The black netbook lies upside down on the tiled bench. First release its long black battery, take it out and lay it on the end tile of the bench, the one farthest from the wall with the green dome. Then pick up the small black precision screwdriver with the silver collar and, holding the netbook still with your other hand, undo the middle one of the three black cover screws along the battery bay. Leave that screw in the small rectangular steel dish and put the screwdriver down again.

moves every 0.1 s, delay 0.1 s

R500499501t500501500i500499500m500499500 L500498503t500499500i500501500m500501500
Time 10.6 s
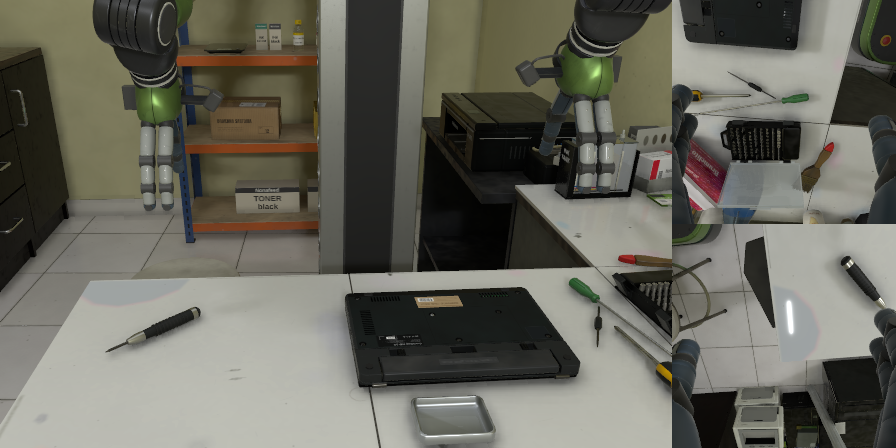C523 R446571448500600500508500400126t500425646i512574647m488574647e462486511 L580559434500600500492500600126t500575645i512426647m488426647e581465495

R499500496497499501500t500509500i500491500m500491500 L501497500499498499500t500491500i500509500m500509500
R498503487492499501500t500512500i500488500m500488500 L501496497498495498500t500488500i500512500m500512500
R500503482490497500500t500511500i500489500m500489500 L502493490495489496500t500489500i500511500m500511500
R505501482491494498500t500510499i500490499m500490499 L502490483492483494500t500489500i500511500m500511500
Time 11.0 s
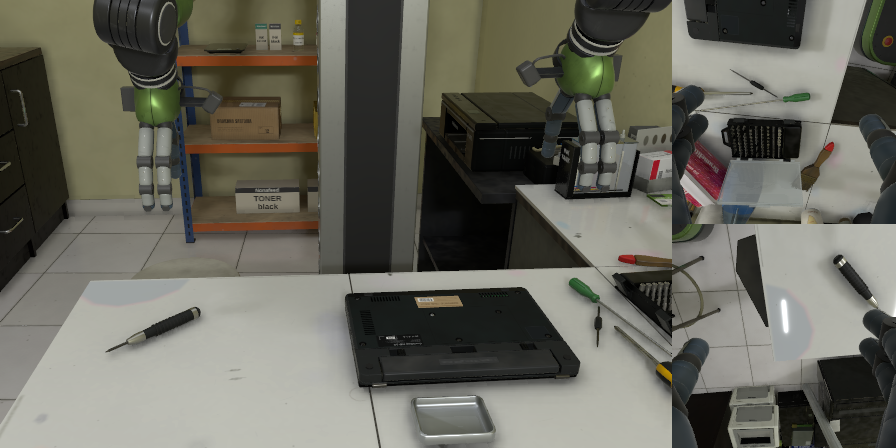C523 R445572445499600496509496400112t500435646i512564647m488564647e462486511 L580558433501600499489501599113t500566646i512436647m488436647e581465495

R513497481492489495500t500511500i500489500m500489500 L502485475490475492500t500489500i500511500m500511500
R522494478492483492500t500511500i500489500m500489500 L502481469488468490500t500489500i500511500m500511500
R532490470490476488500t500512500i500488500m500488500 L501476465487461489500t500489500i500511500m500511500
R541486463488469485500t500511500i500489500m500489500 L500474464487457490500t500489500i500511500m500511500
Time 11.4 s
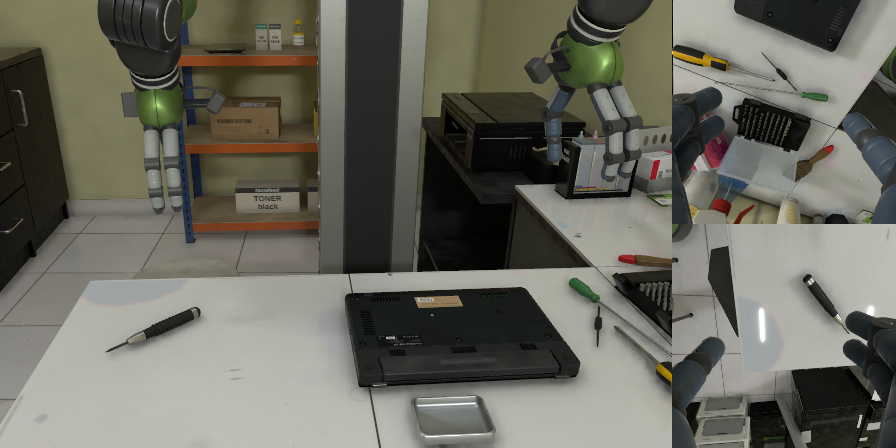C523 R450571438507599487521485403087t500447646i512552647m488552647e463486510 L581554424513599490462514591088t500553646i512448647m488448647e581465495

R548482459486463483500t500511500i500489500m500489500 L497471467488454492500t500489500i500511500m500511500
R554479458485459483500t500511500i500488500m500488500 L494470470489452495500t500489500i500511500m500511500
R555477460484456484500t500512500i500488500m500488500 L491469474490451498500t500489500i500512500m500512500
R556474463483455485500t500512500i500488500m500488500 L487468477492451501500t500488500i500512500m500512500
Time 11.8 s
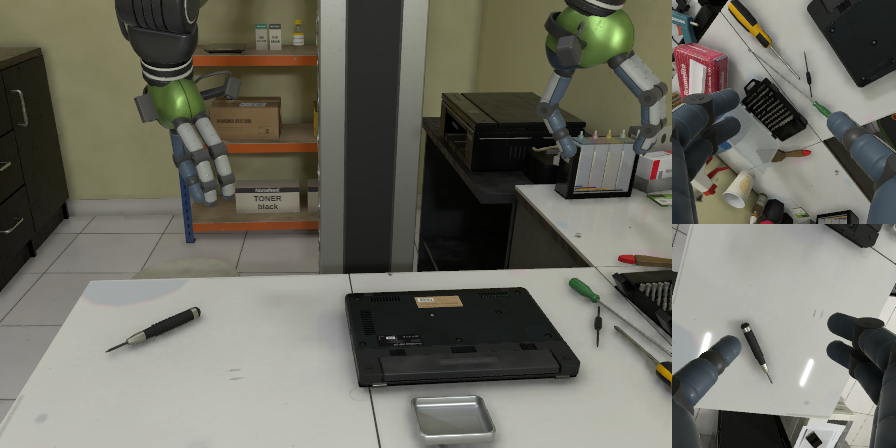C523 R467566424533592481554465424061t500460646i512538647m488538647e466483505 L580545412529595489424530557063t500540646i512461647m488461647e580461492

R555473467483454487500i500493500m500493500 L484468480494452504500t500496499i500503499m500503499
R554472471482454489500t500508498i500493499m500493499 L481469483496454506500t500486497i500510498m500510498
R552472474482454491500t500504500i500496500m500496500 L480472486497458507500t500496499i500503499m500503499
R550471477481454493500t500507498i500494499m500494499 L481475489498464507500t500487497i500510498m500510498
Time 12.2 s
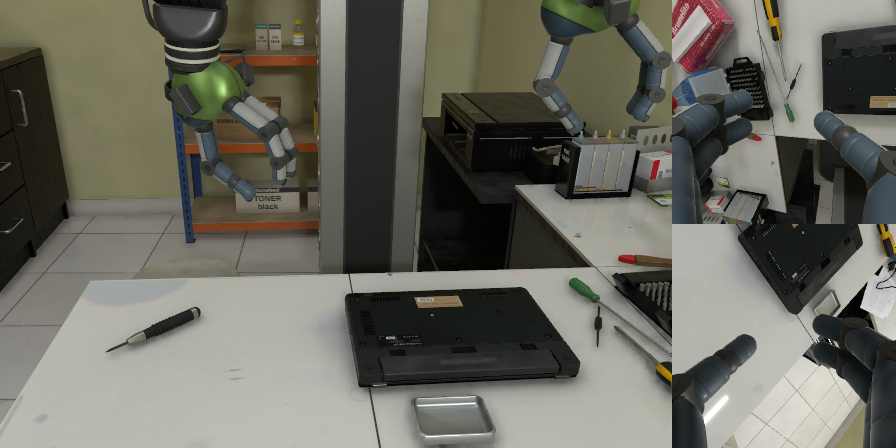C523 R486557413555582488576444468040t500471645i512529647m488529647e470478498 L575535404529596499405529506041t500529644i512470646m488470646e579457490

R548471479481454495500t500516496i500488497m500488497 L484481493499473507500t500502501i500499501m500499501
R546471480481453497500t500504499i500496499m500496499 L488486496499481506500i500499501m500499501
R543472481480454499500t500496502i500502501m500502501 L492490499499488504500
R542473481479454501500 Lt500503501
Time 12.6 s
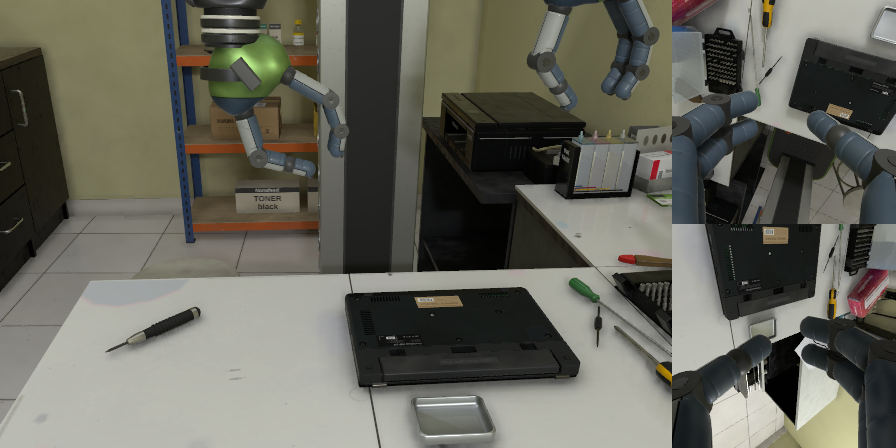C523 R502548405563578503575438523022t500481643i512520645m488520645e475472493 L569529401521598506405522476038t500527645i512472646m488472646e578455488

R539473481478455503500
R538472480477455505500
R536473479477457506500
R533474479476459508500
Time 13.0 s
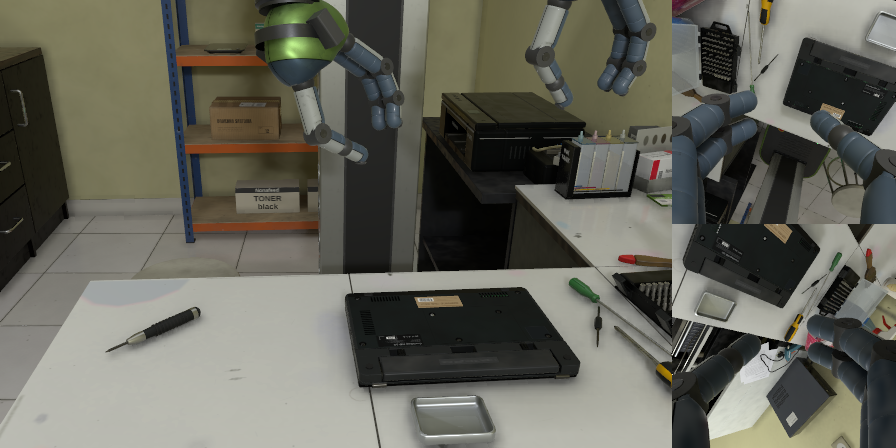C523 R515539398555582515551452572034t500473646i512525647m488525647e481466487 L568528401520598506406521472040t500529645i512472646m488472646e578456489

R530475479477464508500
R525478482480469508500
R519482486484477506500
R513486490488483505500
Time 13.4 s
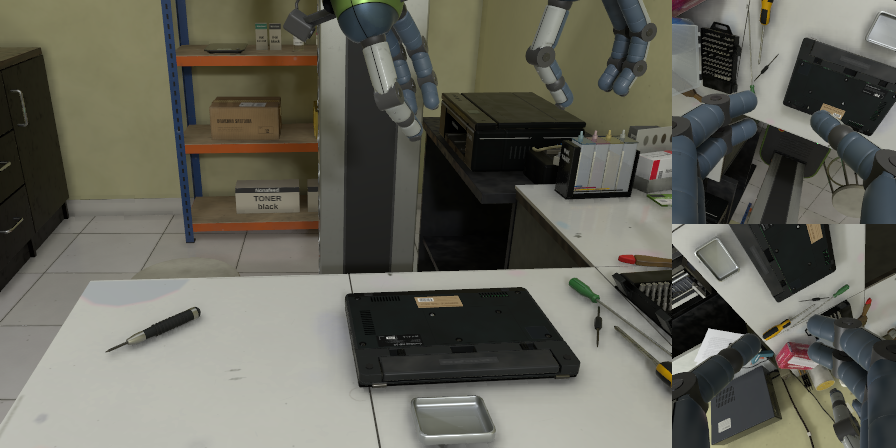C523 R526531390540591513516479596035t500473646i512525647m488525647e488459484 L569528401520598506406521472040t500529645i512472646m488472646e578456489

R507492495493490503500
hold
hold
R500498503499500500500
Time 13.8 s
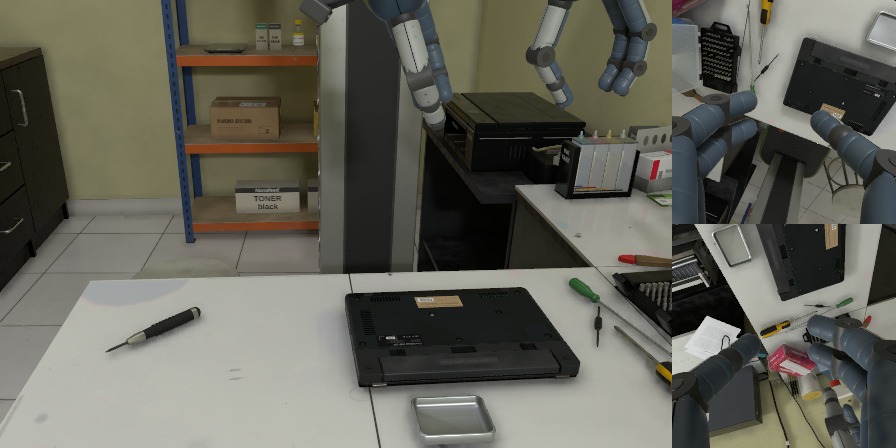C523 R528530388536592511507485599035t500473646i512525647m488525647e490457483 L569528401520598506406521472040t500529645i512472646m488472646e578456489

hold
hold
hold
hold
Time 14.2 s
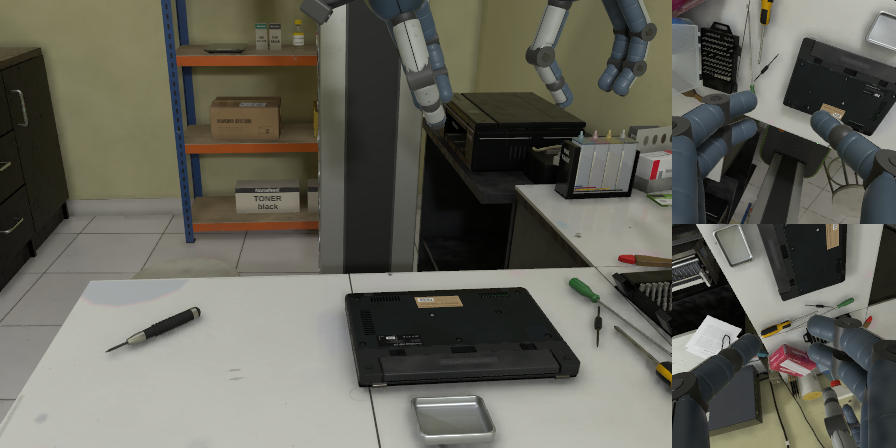C523 R528530388536593511508486599035t500473646i512525647m488525647e490458484 L569528401520598506406521472040t500529645i512472646m488472646e578456489

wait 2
L500498502
Re500500497 Le500499496
Re500505498 Le500504497
R500498503e500510499 Le500509498
Re500512499 Le500511498
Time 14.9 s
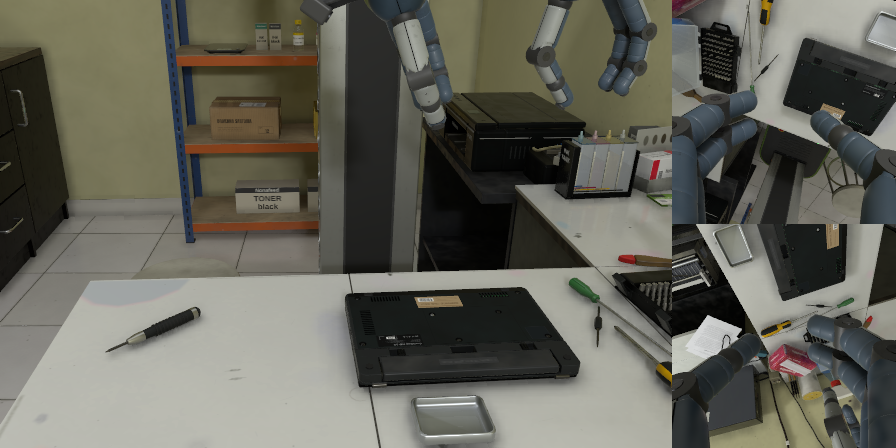C523 R528530388536593511508486599035t500473646i512525647m488525647e489461484 L569528401520598506406521472040t500529645i512472646m488472646e578459489

Re500514499 Le500513498
Re500517499 Le500515498
Re500518498 L500498503e500517498
Re500520498 Le500518497
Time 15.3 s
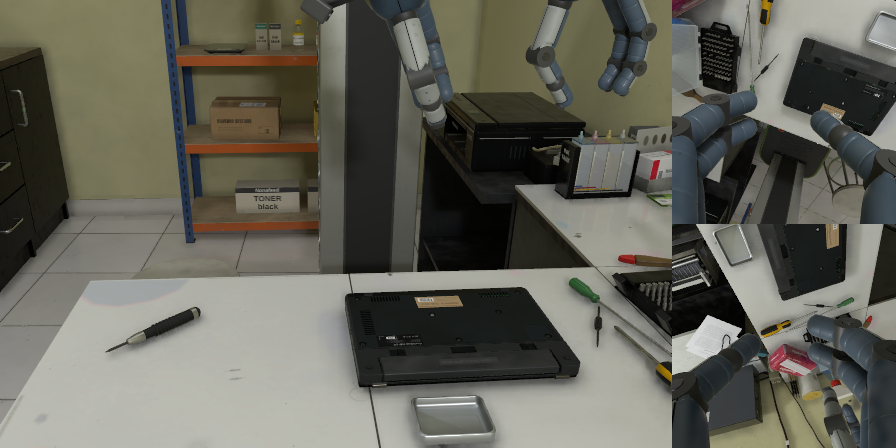C523 R528529389536593510508486599035t500473646i512525647m488525647e489468485 L569528401520598506406521472040t500529645i512472646m488472646e578465490

Re500520497 Le500519497
Re500520496 L500498502e500519496
Re500520496 Le500518495
Re500519495 Le500518495
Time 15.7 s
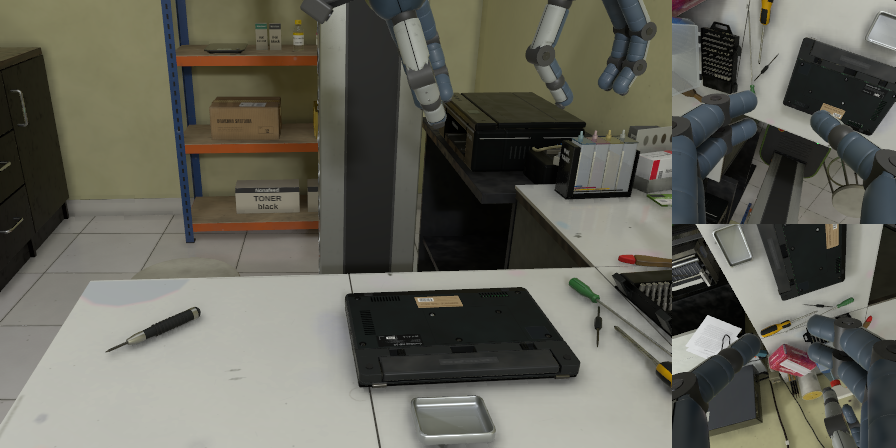C523 R528529389536593510508486599035t500473646i512525647m488525647e489477485 L569528401520598506406521472040t500529645i512472646m488472646e578474490

Re500519495 Le500517495
Re500518495 Le500517494
Re501518494 Le500516494
Re501517494 Le500516494
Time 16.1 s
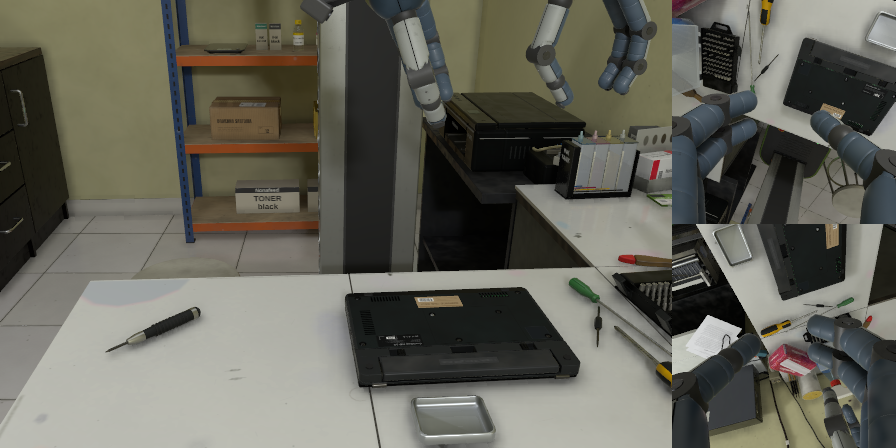C523 R528529389536593510508486599035t500473646i512525647m488525647e489482485 L569528401520598506406521472040t500529645i512472646m488472646e578479489

Re501516494 Le500515494
Re501516494 Le500514494
Re501515493 Le500514493
Re501515493 Le500514493
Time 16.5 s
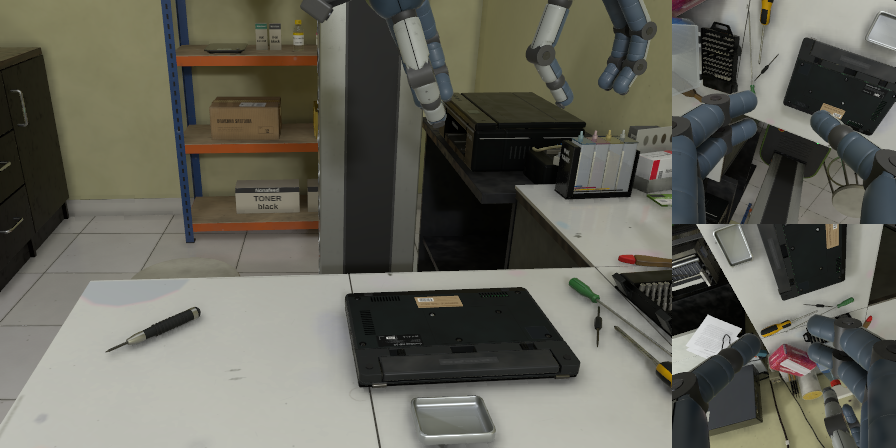C523 R528529389536593510508486599035t500473646i512525647m488525647e490489484 L569528401520598506406521473040t500529645i512472646m488472646e578486488

Re501515493 Le500514493
Re501515493 Le500514493
Re501515493 Le500513493
Re501513493 Le500512493
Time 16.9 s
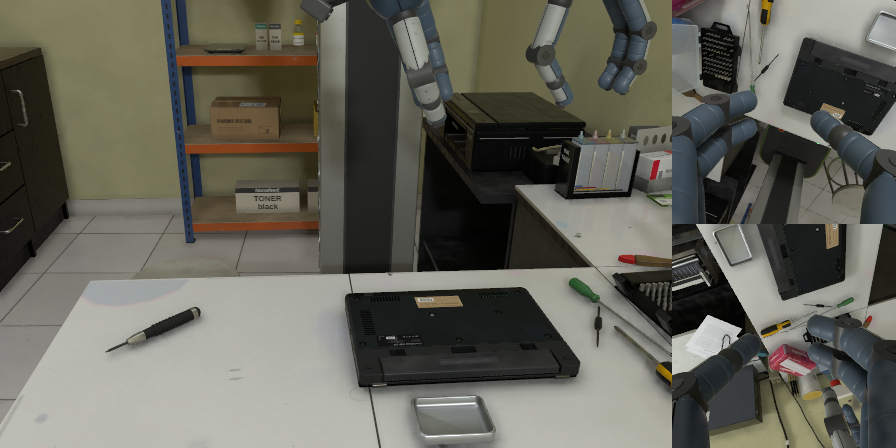C523 R528529389536593510508486599035t500473646i512525647m488525647e490498482 L569528401520598506406521472040t500529645i512472646m488472646e578493487

Re501510493 L500500502e500509493
R500499501e501507494 Le500507494
Re500505495 Le500504495
hold
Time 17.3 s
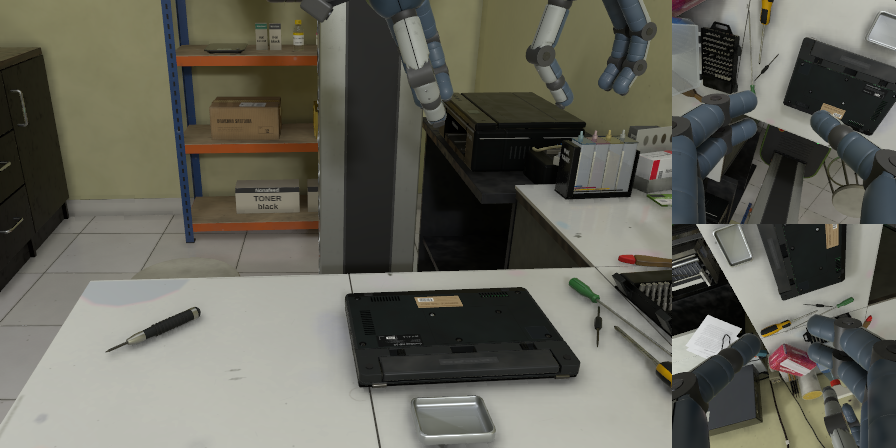C523 R528529389536593510508486599035t500473646i512525647m488525647e490502481 L569528401520598506406521473040t500529645i512472646m488472646e578498485

Re500502496 Le500500496
hold
hold
hold
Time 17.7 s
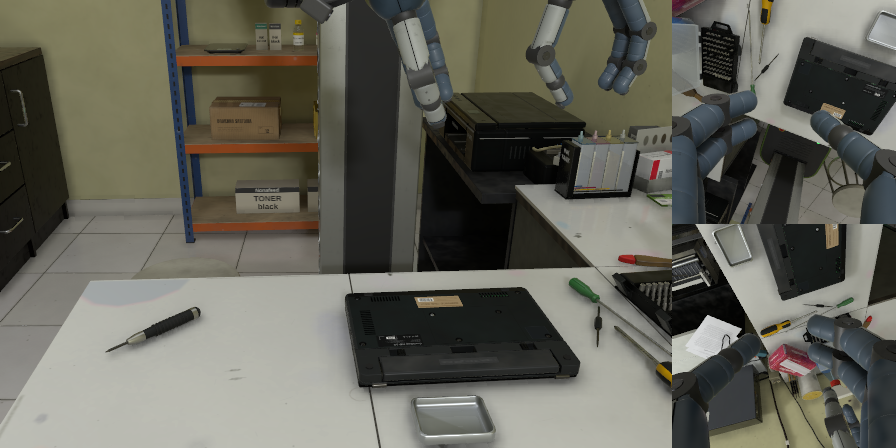C523 R528529389536593510508486599035t500473646i512525647m488525647e490503481 L569528401520598506406521472040t500529645i512472646m488472646e578499485

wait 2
R499501502 L500501502
R499504502e500502498 L500504501e500501498
R500509502e500507498 L500509501e500506498
R500515501e500513498 L500515501e500512498
